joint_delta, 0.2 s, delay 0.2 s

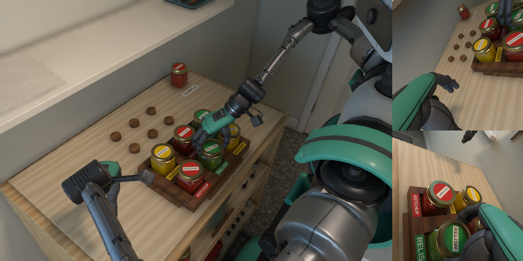R joints 106 37 -122 122 49 -37 59, 397 3 123, -1 1 -100, 66 75 0, 67, tips 15 8 124, 23 90 126, 6 89 125, -10 43 56, -22 42 51. L joints 89 86 -92 107 106 -49 -32, 464 338 189, 1 0 -100, -71 71 0, 90, tips 15 6 124, 23 -99 125, 6 -99 126, -10 -40 66, -22 -39 60. Torso joints 272. Base. Camera 76 574 812, 41 -60 -69, -81 -59 4

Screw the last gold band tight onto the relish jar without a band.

R386406603505410100946485t504529496i499487500m501487499r500500500l501499500 L496497496496501505496501t500500500i500500500m500500500r500500499l500500500 T503
